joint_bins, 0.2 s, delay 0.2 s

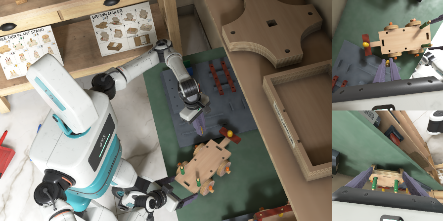R joints 87 41 -110 123 -132 32 -142, 420 22 61, 31 65 -70, -91 42 0, 110. L joints 79 60 -67 116 -94 96 29, 439 254 147, 15 -7 -99, -42 -91 0, 15. Torso joints 288. Base. Camera 735 -601 1587, -27 52 -81, 95 30 -12

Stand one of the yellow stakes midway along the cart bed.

128 128 128 128 128 128 128 199 133 97 119 105 121 126 135 13 128 128 128 128
